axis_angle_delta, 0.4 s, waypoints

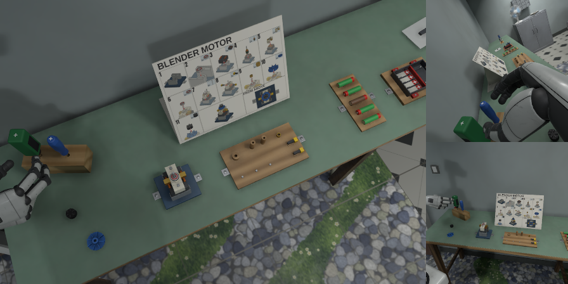R 702 336 1027, 88 -14 -45, -14 -99 4, 53, tips 22 30 176, 34 103 178, 9 104 178, -14 57 93, -30 56 83. Base. Camera 302 -98 1928, 39 -7 -92, -17 -99 0

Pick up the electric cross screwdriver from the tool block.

position: 3.2 3.1 -2.5; rotation: 0.75 -0.63 -0.19 2.8; gripper: 5.6; thumb: 0.0 -0.2 0.0; index: 0.0 0.1 0.0; middle: 0.0 0.1 0.0; ring: 0.0 0.0 0.1; little: 0.0 0.0 0.1
base: 0.0 0.0 0.0
